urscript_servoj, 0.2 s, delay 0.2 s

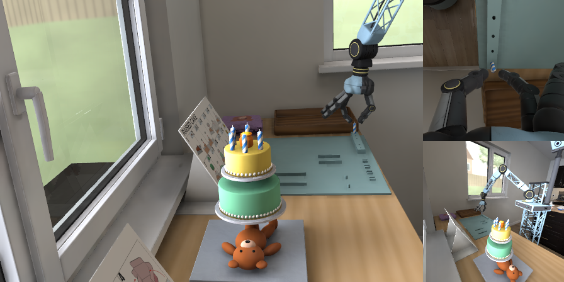R joints 31 46 0 101 8 30 -59, 662 -345 871, 9 3 -100, 93 35 9, 20, tips 0 -23 176, 30 123 159, 0 21 178, -30 125 157. Torso joints 556. Camera 235 1447 1398, 51 -81 -31, -86 -51 -9
servoj([0.5477, 0.8070, -0.0018, 1.7604, 0.1469, 0.5184, -1.0342])
rq_move(221)
set_thumb([0.000, -0.023, 0.176])
set_index([0.030, 0.123, 0.159])
set_middle([0.000, 0.021, 0.178])
set_ring([-0.030, 0.125, 0.157])
set_torso([0.556])

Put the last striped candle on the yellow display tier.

servoj([0.5518, 0.8444, 0.0042, 1.7562, 0.1472, 0.4838, -1.0374])
rq_move(222)
set_thumb([0.000, -0.022, 0.176])
set_index([0.030, 0.125, 0.156])
set_ring([-0.030, 0.126, 0.156])
